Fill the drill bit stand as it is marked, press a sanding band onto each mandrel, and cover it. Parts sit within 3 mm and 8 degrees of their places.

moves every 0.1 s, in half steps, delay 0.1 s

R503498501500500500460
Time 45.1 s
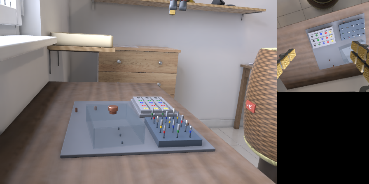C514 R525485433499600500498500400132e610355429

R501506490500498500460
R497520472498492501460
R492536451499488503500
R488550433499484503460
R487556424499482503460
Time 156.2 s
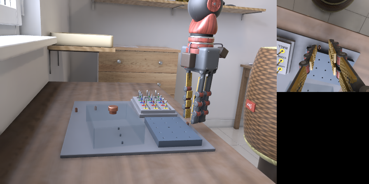C514 R539552398500600500553500415031e572385409

R502504503
R502510503
R504514502
R503516501500500500500
R501514502
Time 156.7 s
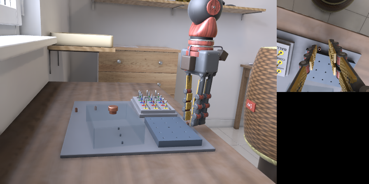C514 R539555399500600500553500415031e571386409

R501508502500500500469
hold
R501498502
R501498502
hold
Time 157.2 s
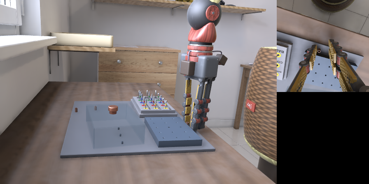C514 R539557399500600500553500415031e569389408

hold
hold
hold
hold
R503482501
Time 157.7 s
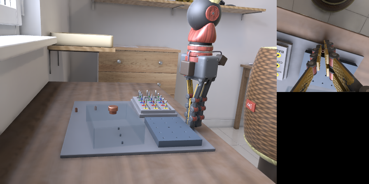C514 R539558399500600500553500415007e569389408

R502464503
R500440507
R497428518
R486434543500502500500
R474452569500506500500
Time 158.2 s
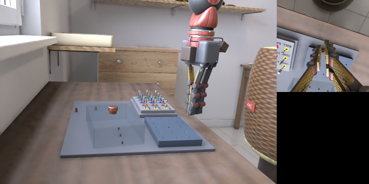C514 R538547400499600500553500415006e576380412

R468474587501506497500
R464490593502506499500
R467498597502508499500
R467498597503506501500
R466498595503506501500
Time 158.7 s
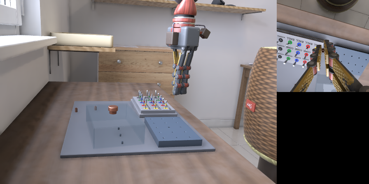C514 R529540422500600498548498412006e576377425

R466498595503506501500
R469500588503508501500
R472500579503508501500
R478502562
R484502544
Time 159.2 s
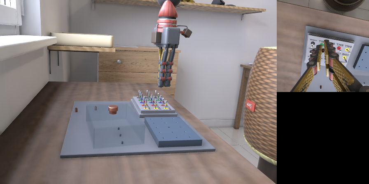C514 R520540446500600499542499409006e571380438

R493502523
hold
hold
hold
hold
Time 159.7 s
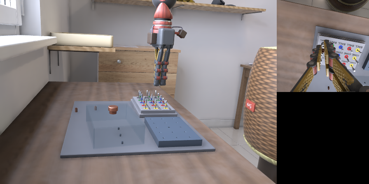C514 R518541452500600500542500409006e570382441

hold
R500506500
R499516498502500499500
R499518498
R500512500
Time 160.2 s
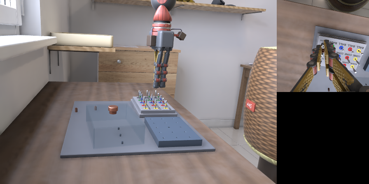C514 R517544451501600501542500409006e568383441

R503506501500500500500
R504506502
R505514501
R505520501
R504522500
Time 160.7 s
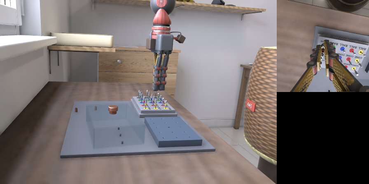C514 R518547451501600501542500409006e566385442

R500512500
R504512500
R504516500
hold
hold
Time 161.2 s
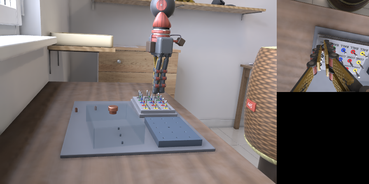C514 R517548452500600501542501409006e565387442

R504510500
R506502499
R504498500
R504494500
hold
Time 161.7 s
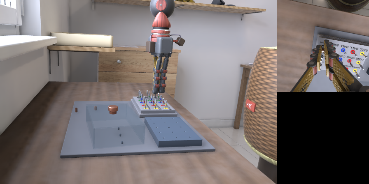C514 R517548451501600501542500409006e565387442

hold
hold
hold
R501500502
R501504502500500500510
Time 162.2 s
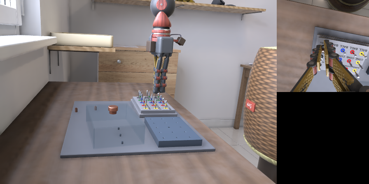C514 R518548451501600501542500409006e566386442

R502502499500500500508
hold
hold
hold
hold
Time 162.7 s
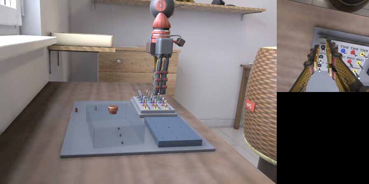C514 R517549451501600501542500409016e565387442

hold
hold
R501482502
R496468498
R472464484
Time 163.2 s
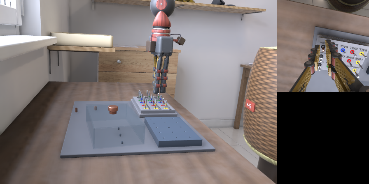C514 R517546452501600501542500409014e566386442

R447472469
R421484456
R410496451498502501500
R407498448
R409496449
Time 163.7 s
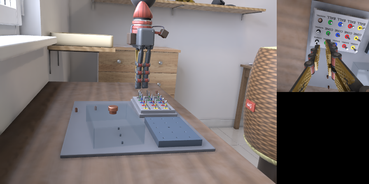C514 R499542441501600501541500409014e561387436

R409494449
R409496449
R413502451499502503500
R421508456
R439524468
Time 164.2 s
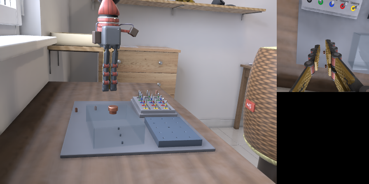C514 R474543427501600501540500408014e549398428

R460538480
R479542489
R492538498
R501522502
hold
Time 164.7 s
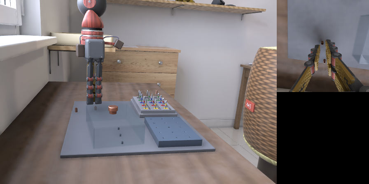C514 R466553422501600500540500408014e541409425

R503496501
R503498501498500501500
hold
hold
R500510504
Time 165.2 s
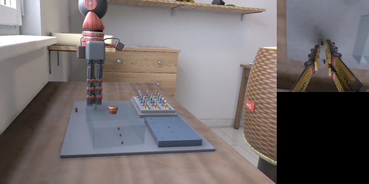C514 R466553422500600500540500409014e541410425

R500522504
R502522503
R501510502501500502486
hold
R503498501
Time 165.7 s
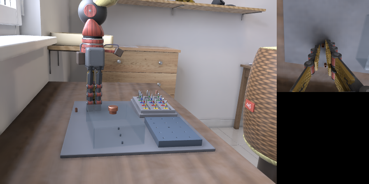C514 R465558422500600500540500409014e539413425

hold
hold
hold
hold
hold
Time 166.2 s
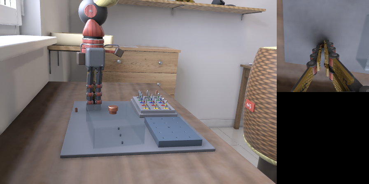C514 R465558422500600500540500408006e539413425

R502482503
R504462502
R509434507
R521420516
R545430534
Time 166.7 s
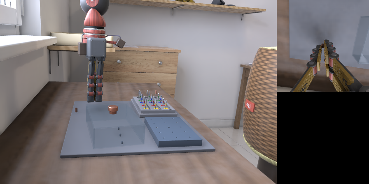C514 R466549423499600500540501409006e542408426

R572452550499500498500
R588476562
R590490565
R589500564
R583500558
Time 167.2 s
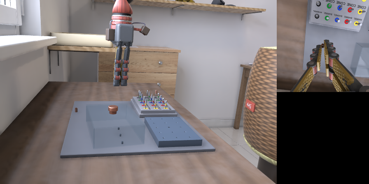C514 R486540438499600499540500408006e555392433

R566500545
R546500531
R524502516
R508500505
hold
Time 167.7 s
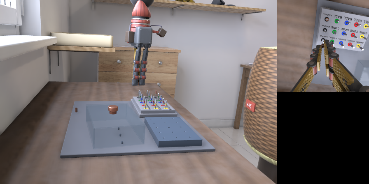C514 R499541447500600500540500408006e561388439

hold
hold
hold
R504506500
R505516497502500499500
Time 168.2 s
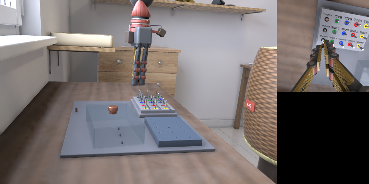C514 R499541447500600500540500408006e561388439

R505516497
R502510499
R503508501
R503508501
R499512503501500502500
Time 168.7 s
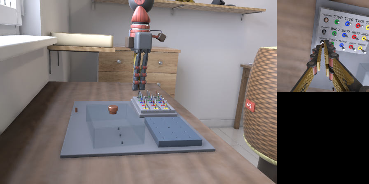C514 R500546446500600501540501408006e559390438

R499514503
R501514502
R501512502
R503510501
R504512500
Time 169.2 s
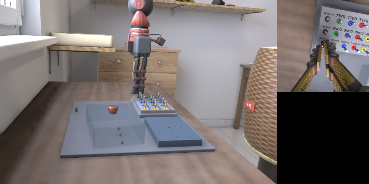C514 R499548447500600501540501408006e557392439

hold
hold
R504504500
R505498501
R505492501
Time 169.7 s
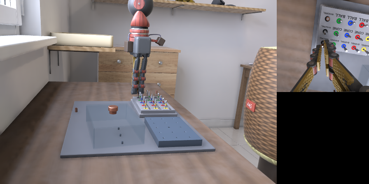C514 R499549447500600501540501409006e557393438

R504490500
R503490501
hold
hold
hold
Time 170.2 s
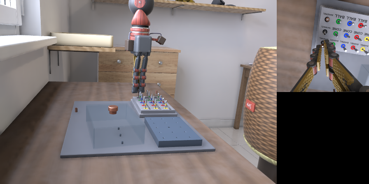C514 R499548447500600501540501408006e558392438

R503500501
R503504501500500500510
R503502501500500500508
hold
hold
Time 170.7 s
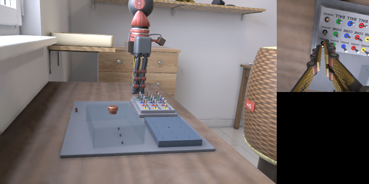C514 R499549447500600501540501408006e557392439

hold
hold
R500498500
hold
hold
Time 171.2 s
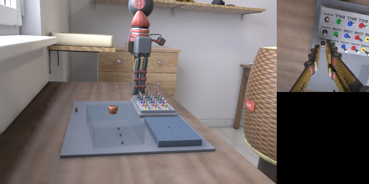C514 R499549447500600501540501408014e557392439

hold
R503482501
R499468498
R476464484
R450470467
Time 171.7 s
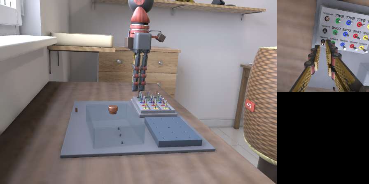C514 R498545446500600501540501408014e559390438

R428482452
R418494444
R415498443
R416496445498500501500
R416496445
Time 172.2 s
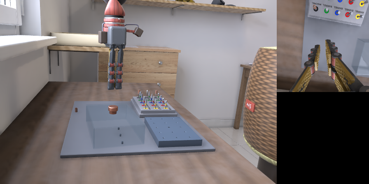C514 R477542432501600502540501409014e551396431

R419496446497500502500
R424502450
R430510456
R447524466
R465536476
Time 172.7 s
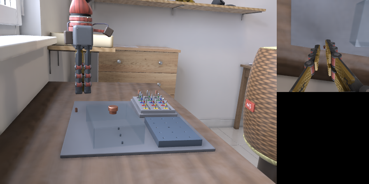C514 R456544418501600500540500409014e540409424

R484542489
R495538499
R501520502
hold
hold
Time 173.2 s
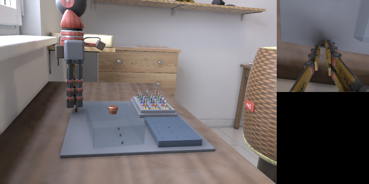C514 R452553415500600500540500409014e535419422

hold
R499514503
R498526501
R501524502
R499508503499500503486
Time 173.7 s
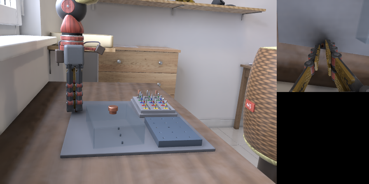C514 R452557415500600500540500409014e534421421

R504502502
R503498501500500500500
R503498501
hold
hold
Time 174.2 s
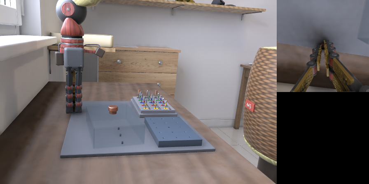C514 R452558415500600500540500409007e534422421

hold
hold
hold
R503480501
R504462502
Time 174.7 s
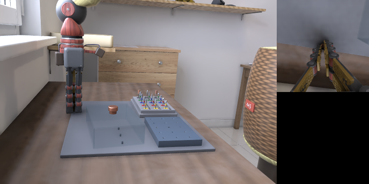C514 R452558415500600500540500409006e534422421

R509436507
R522422513
R548428530
R575452544
R590476554
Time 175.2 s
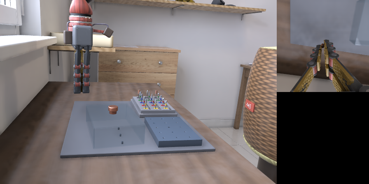C514 R459542420499600500540500408006e540408423

R594490556
R595498558
R594496556
R595496555
R596496557
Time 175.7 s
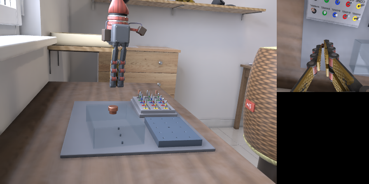C514 R484540435499600500540500408006e553394431

R593498554
R582498549
R564500537
R546502526
R524500514
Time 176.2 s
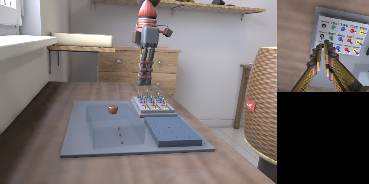C514 R505541447499600500540500408006e564386439

hold
hold
R500498500
hold
R500508500
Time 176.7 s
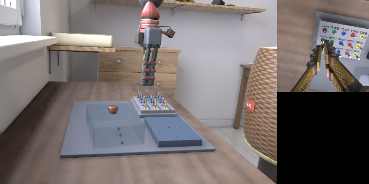C514 R507541448500600500540500409006e565385439

R499516498499500498500
R499516498
R500510500
R501508502501500502500
R503508501
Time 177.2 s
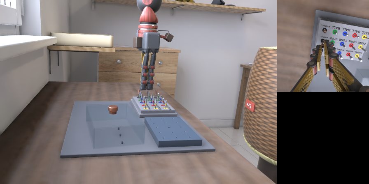C514 R506545448501600500540499409006e562388440

R504512500
R504514500
R503514501
R501510502
R503510501
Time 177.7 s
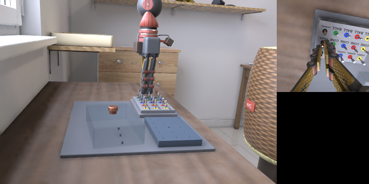C514 R506549448501600500540500409006e561390440

R504512500
R504512500
hold
R504504500
R504498500
